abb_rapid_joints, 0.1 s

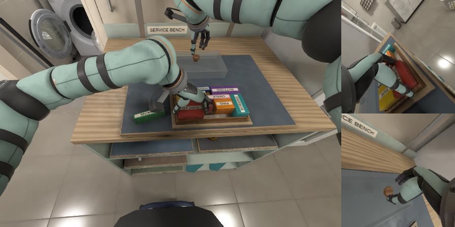R joints 124 37 -103 59 -128 97 -115, 722 -141 112, 0 0 -100, 70 -71 0, 42, tips 13 12 105, 17 67 105, 3 67 105. L joints 93 35 -58 105 105 -78 20, 464 -83 66, 5 0 -100, -2 100 0, 81, tips 13 7 104, 18 -89 104, 4 -88 105. Torso joints 117. Base. Head -3 39. Camera 236 -5 402, 55 -4 -84, -5 -100 2
T_ROB_R: MoveAbsJ [123.8,36.8,-103.2,59.5,-127.8,96.9,-115.0], vmax, fine, tool0;
T_ROB_R: g_MoveTo 41.8;
T_ROB_R: Set_thumb [12.7,12.2,104.7];
T_ROB_R: Set_index [17.5,66.7,105.4];
T_ROB_R: Set_middle [3.4,66.5,105.3];
T_ROB_L: MoveAbsJ [92.7,34.9,-57.8,105.2,104.5,-78.4,19.6], vmax, fine, tool0;
T_ROB_L: g_MoveTo 80.6;
T_ROB_L: Set_thumb [12.8,7.3,104.2];
T_ROB_L: Set_index [17.7,-89.3,104.1];
T_ROB_L: Set_middle [3.8,-87.8,105.4];
Set_torso [116.5];
Set_base [0.0,0.0,0.0];
Set_head [-3.3,38.8];

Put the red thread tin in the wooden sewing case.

T_ROB_R: MoveAbsJ [123.9,36.9,-103.3,59.6,-127.8,96.9,-115.0], vmax, fine, tool0;
T_ROB_R: g_MoveTo 42.0;
T_ROB_R: Set_thumb [12.8,11.9,104.7];
T_ROB_R: Set_index [17.5,67.0,105.4];
T_ROB_R: Set_middle [3.3,66.3,105.2];
T_ROB_L: MoveAbsJ [94.9,36.2,-57.8,106.7,104.6,-78.8,24.5], vmax, fine, tool0;
T_ROB_L: g_MoveTo 77.3;
T_ROB_L: Set_thumb [12.8,-0.7,104.2];
T_ROB_L: Set_index [17.7,-89.6,104.6];
T_ROB_L: Set_middle [3.8,-88.8,105.4];
